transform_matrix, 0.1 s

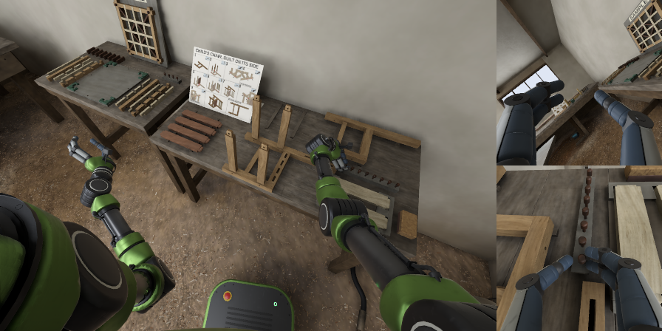R 713 -355 846, -11 -70 -71, -99 16 0, 18, tips 0 -18 145, 12 17 146, -12 17 147. L 529 684 1045, 62 73 30, 65 -26 -71, 45, tips 0 32 146, 12 -30 146, -12 -31 146. Base. Head 8 55. Camera 106 11 1630, 56 8 -82, 14 -99 0
right matrix: -0.112 -0.987 -0.112 0.713 -0.698 0.159 -0.699 -0.355 0.708 0.000 -0.707 0.846; gripper: 0.018; thumb: 0.000 -0.018 0.145; index: 0.012 0.017 0.146; middle: -0.012 0.017 0.147
left matrix: 0.439 0.651 0.619 0.529 -0.633 -0.264 0.728 0.684 0.637 -0.711 0.296 1.045; gripper: 0.045; thumb: 0.000 0.032 0.146; index: 0.012 -0.030 0.146; middle: -0.012 -0.031 0.146
base: 0.000 0.000 0.000
head: 0.139 0.961

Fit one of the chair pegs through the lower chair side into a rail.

right matrix: -0.113 -0.987 -0.113 0.711 -0.698 0.159 -0.698 -0.356 0.707 0.000 -0.707 0.846; thumb: 0.000 -0.018 0.146; index: 0.012 0.016 0.146
left index: 0.012 -0.030 0.147
